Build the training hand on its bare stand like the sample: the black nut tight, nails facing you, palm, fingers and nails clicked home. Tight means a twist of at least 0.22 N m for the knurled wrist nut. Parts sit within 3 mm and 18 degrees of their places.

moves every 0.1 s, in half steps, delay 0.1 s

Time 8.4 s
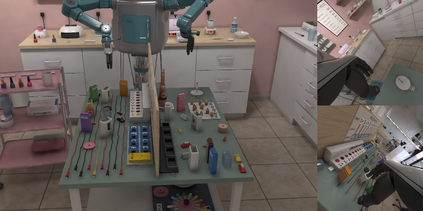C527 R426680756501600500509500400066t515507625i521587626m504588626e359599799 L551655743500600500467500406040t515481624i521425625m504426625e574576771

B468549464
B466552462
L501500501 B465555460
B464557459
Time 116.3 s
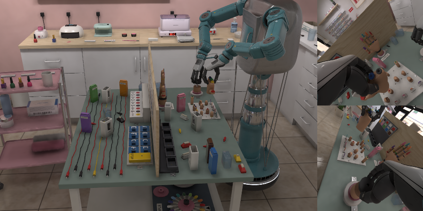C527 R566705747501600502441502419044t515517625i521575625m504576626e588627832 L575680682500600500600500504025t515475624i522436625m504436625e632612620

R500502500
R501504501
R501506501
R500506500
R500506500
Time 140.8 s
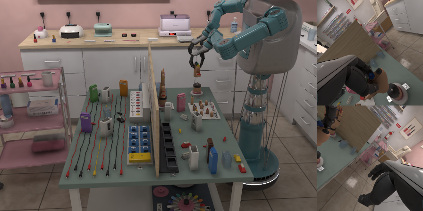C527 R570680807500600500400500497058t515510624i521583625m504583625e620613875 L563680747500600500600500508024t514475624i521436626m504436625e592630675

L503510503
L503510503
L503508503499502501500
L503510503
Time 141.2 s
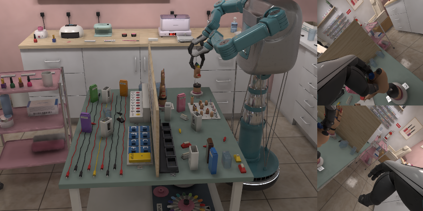C527 R570680807500600500400500497058t515510624i521583625m504583625e619613875 L563682747500600499600500508024t514475624i521436626m504436625e593631676

L504510504
L504510504
L503510503500500503500
L503510503
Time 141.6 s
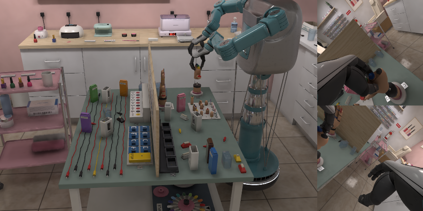C527 R570680807500600500400500497058t515510624i521583625m504583625e619613875 L564684748499600499600501507024t514475624i521436626m504436625e593632677

L503510503
L503510503499502501500
L504510501
L504510501
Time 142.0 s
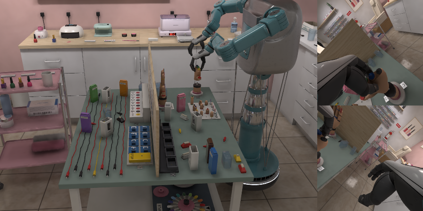C527 R570680807500600500400500497058t515510624i521583625m504583625e619613875 L564686748497600499600503507024t514475624i521436626m504436625e594634677

L501510501499500501500
L501510501
L501510501
L501510501
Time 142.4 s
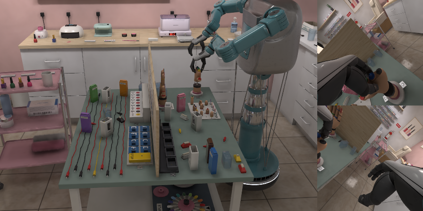C527 R570680807500600500400500497058t515510624i521583625m504583625e619613875 L565689749496600498600504507024t514475624i521436626m504436625e594635678

L500510500
L500510500
L500510500
L500510500
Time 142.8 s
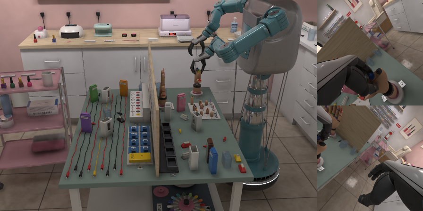C527 R570680807500600500400500497058t515510624i521583625m504583625e619613875 L565691749496600498600504507024t514475624i521436626m504436625e595636678

L500510500
L500510500t503475492i500514495m500511495
L500508500
hold
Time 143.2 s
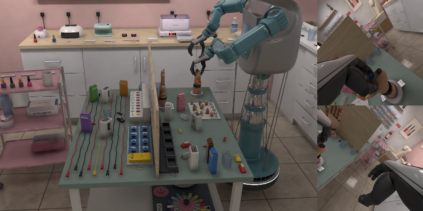C527 R570680807500600500400500497058t515510624i521583625m504583625e619613875 L565694749497600498600504507024t514475624i521436625m504436625e596637678

hold
hold
L500498500500502500500
L500500500
L501506499
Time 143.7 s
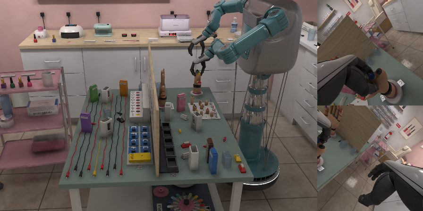C527 R570680807500600500400500497058t515510624i521583625m504583625e619613875 L565694749497600498600504506024t515475624i522436625m504436625e596637678

L501510499e500498500
L501510499e500498500
L503512500e501502501
L504512498
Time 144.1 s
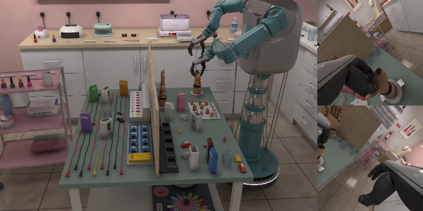C527 R570680807500600500400500497058t515510624i521583625m504583625e619613874 L565695748496600498600504506024t515475624i522436625m504436625e596637678

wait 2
L503512500t503474491i499515495
L504514498t503472491i499516495m500512495
L504518498
L504522498t504472490i499516494
L505524497
L504526496i498518493m501510496
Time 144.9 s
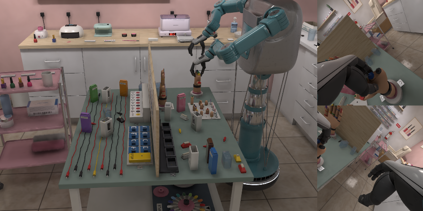C527 R570680807500600500400500497058t515510624i521583625m504583625e619613874 L565695749496600499600504506024t514475624i522436625m503435625e596637678

L504526496
hold
hold
R497488500497496503500 L504516498t502486497i500509498m501505499
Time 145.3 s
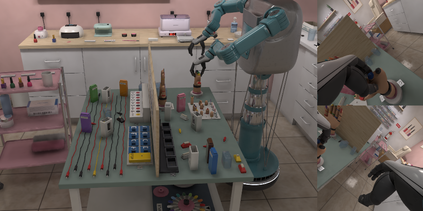C527 R570680807500600500400500497058t515510624i521583625m504583625e619613874 L565696749495600499600505506024t514474623i520436625m503435624e596638678

R499476499496492507500 L504508498t501500500i500501500m500501500
R500468494494488510500 L504508498t500501500i500499500m500499500
R501466490491484513500 L503504500t500502500i500499500
R500468482488480516500 L503490500t500502500i500499500m500498500
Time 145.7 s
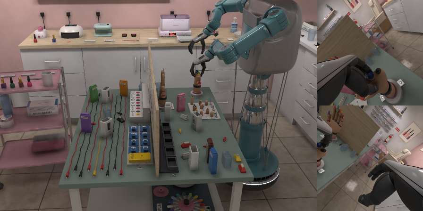C527 R570676806495600498400495492058t515510624i521583625m504583625e622611876 L565696749496600498600504506027t514476624i520434625m503434625e596638678

R498472472486476519500 L501470499t500503500i500498500m500498500
R498480466483476519500 L499446489500498500500t501504501i500493500m500493500e485474487
R496488465483476519500 L495436472500494500500i501493500e486468477
R497506468481476518500 L491460441500486497500i501496500m501496500e499478453
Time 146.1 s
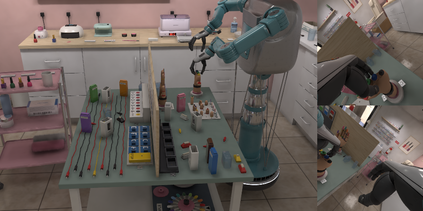C527 R569670801484598486404481477058t515510624i521583625m504583625e627609879 L565690748496600498600504506034t514479624i520430625m503430625e595635677

R497522473483476517500 L485494412500478497500e514492435
R499534483484478515500 L484522398501474496500e525502426
R501538493485480514500 L485538396501472496500e531506431
R501538499488486508500 L487546397501472496500e536506435
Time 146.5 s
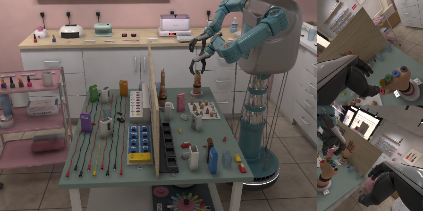C527 R568673795475593471413466465058t515510624i521583625m504583625e630611879 L562686732498600498598502520040t515481625i521426625m504426625e597632665

R501532501490490505500 L487546397500474497500e536502438
R500518500495494503500 L485546399501482499500e539498438
R500506500 L485546399500490500500e540494437
R500500500 L485546399500494500500e542490441
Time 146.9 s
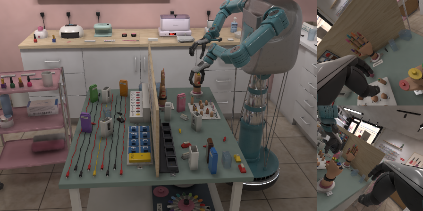C527 R568679794474589463417460461058t515510624i521583625m504583625e632614879 L559696711501600499593499536040t515481625i521426625m504426625e604633651

L487548400e542490446
L489548413e537494458
L490548430e528500471
L493546457e516506488
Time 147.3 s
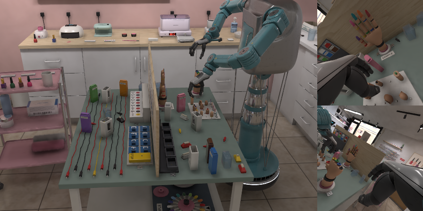C527 R568679794474589463418459461058t515510624i521583625m504583625e632614879 L556706690501600499592499539040t515481625i521426625m504426625e612631640

L496540478
L501524493
L501508499
hold
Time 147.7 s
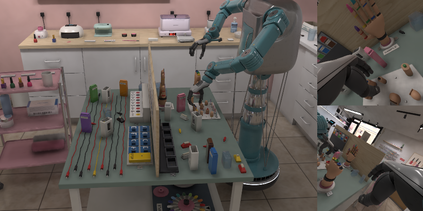C527 R568679794474589463418459461058t515510624i521583625m504583625e632615879 L556714684501600499592499539040t515481625i521426625m504426625e615633639

hold
Lt500493500i500505500m500504500
hold
Lt500494500i500505500m500504500
Li500504500m500504500
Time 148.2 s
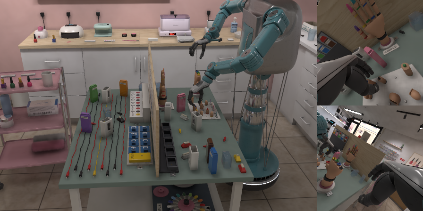C527 R568679794474589463418459461058t515510624i521583625m504583625e632615879 L556714684501600499592499539031t515475625i521430625m504429625e615633639

Lt501493499i500505499m500502500
Lt500499500i500501500
Lm500501500
hold
L498506506
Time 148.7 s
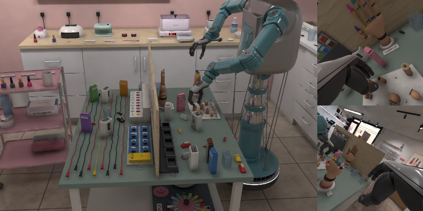C527 R568679794474589463418459461058t515510624i521583625m504583625e632615879 L556714684501600499592499539024t515472624i521433625m504432625e615633639

L491514516500502503500
L488524519
L494534513
L499536504
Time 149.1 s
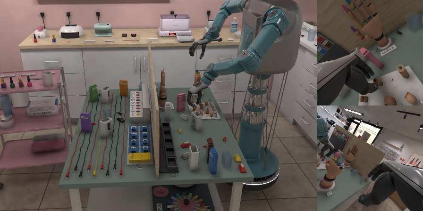C527 R568679794474589463418459461058t515510624i521583625m504583625e632615879 L554717687500600499592500538025t515473625i521433625m504433625e614635642

L500528500
L500518500
L500508500
hold
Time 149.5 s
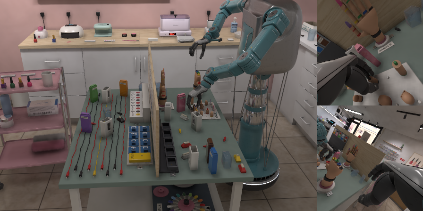C527 R568679794474589463418459461058t515510624i521583625m504583625e632615879 L554722687500600499592500538025t515473625i521433625m504433625e614638644

hold
Lt500495500i500505500m500504500
hold
Lt500495500i500506500m500504500
Lt500495500i500506500m500504500
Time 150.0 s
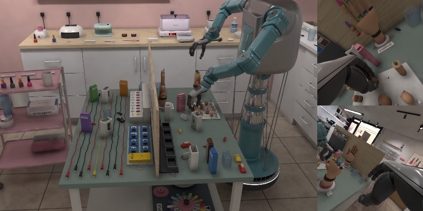C527 R568679794474589463418459461058t515510624i521583625m504583625e632615879 L554722687500600499592500538017t515469625i521438626m504436625e614638644

Lt500495500i500506500m500504500
Lt500500499i500502500m500504501
Lt500500499i500500499m500504500
Lm500505500
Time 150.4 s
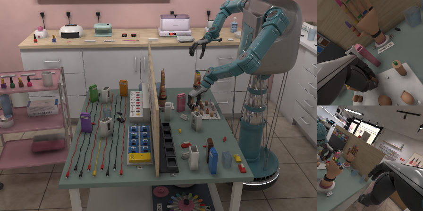C527 R568679794474589463418459461058t515510624i521583625m504583625e632615879 L554722687500600499592500538012t515467625i521441626m504441626e614638644

hold
Lt500495499i500504499m500501499
Lt501491498i499507499m500501499
Lt501490497i499507498m500502498
